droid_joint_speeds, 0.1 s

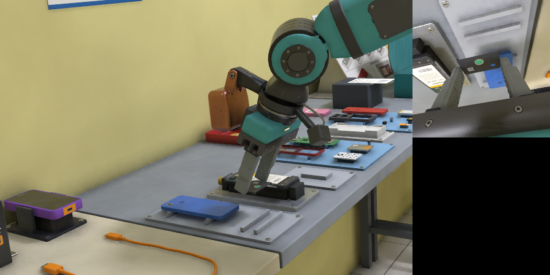R joints -8 -9 121 -11 45 26, 626 45 69, 41 -9 -91, 21 98 0, 53. Base. Camera 320 903 367, 39 -89 -24, -92 -39 -9

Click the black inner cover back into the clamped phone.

[0.29, 0.11, -0.11, 0.16, -0.05, -0.38, 0.61, 0.000, 0.000, 0.00]
